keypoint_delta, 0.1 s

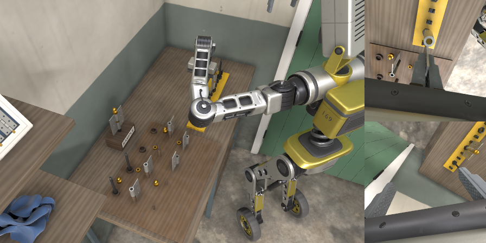R 420 605 1158, 0 100 0, -92 0 -40, 110. L 84 848 934, 0 100 0, 93 0 -38, 3. Base. Camera 1082, 0 76 65, 100 0 0

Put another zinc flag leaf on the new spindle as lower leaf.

R500500500501500501501500501 L525493559496500504504500500 B500500500
